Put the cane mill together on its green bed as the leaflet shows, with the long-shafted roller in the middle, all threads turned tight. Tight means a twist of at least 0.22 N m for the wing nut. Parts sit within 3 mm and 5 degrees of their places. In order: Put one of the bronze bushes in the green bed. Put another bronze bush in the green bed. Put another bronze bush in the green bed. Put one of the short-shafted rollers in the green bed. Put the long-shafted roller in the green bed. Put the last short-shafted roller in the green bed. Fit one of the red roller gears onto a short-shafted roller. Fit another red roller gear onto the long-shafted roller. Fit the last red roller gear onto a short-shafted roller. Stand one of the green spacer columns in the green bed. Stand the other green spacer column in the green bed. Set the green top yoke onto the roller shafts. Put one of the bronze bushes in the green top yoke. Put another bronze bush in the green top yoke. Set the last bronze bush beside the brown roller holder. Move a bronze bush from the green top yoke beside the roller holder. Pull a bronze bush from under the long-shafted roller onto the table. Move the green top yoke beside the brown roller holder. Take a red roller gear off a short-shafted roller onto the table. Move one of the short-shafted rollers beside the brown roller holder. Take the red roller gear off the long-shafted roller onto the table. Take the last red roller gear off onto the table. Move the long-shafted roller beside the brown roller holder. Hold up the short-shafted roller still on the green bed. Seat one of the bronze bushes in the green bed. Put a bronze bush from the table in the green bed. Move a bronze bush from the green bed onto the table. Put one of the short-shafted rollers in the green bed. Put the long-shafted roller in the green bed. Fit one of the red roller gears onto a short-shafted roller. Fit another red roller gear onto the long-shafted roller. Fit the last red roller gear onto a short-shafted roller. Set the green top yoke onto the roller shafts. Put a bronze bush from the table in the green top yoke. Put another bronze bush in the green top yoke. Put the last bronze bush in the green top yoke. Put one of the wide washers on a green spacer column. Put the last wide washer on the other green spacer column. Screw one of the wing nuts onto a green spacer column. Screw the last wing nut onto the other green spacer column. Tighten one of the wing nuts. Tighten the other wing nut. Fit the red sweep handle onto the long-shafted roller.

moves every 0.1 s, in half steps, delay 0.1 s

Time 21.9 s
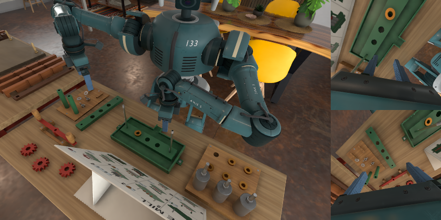C546 R420615399500600500557500418110e389571467 L505642366500600499521501598044e568599330

L589510477
L593514473e619490526
L597516470
L597516468
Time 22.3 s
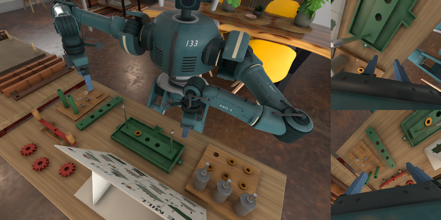C546 R420615399500600500557500418110e389571467 L525645360500600499521501598044e592599334

L597518464
L595520461
L595522459
L592522455500502500500
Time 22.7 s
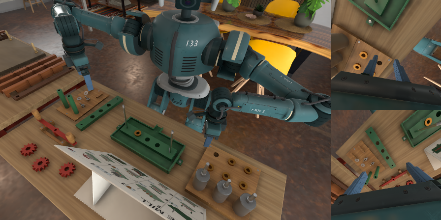C546 R420615399500600500557500418110e389571467 L548649351500600499521501598044e624594353

L586522453
L578522453
L565520460
L547516468
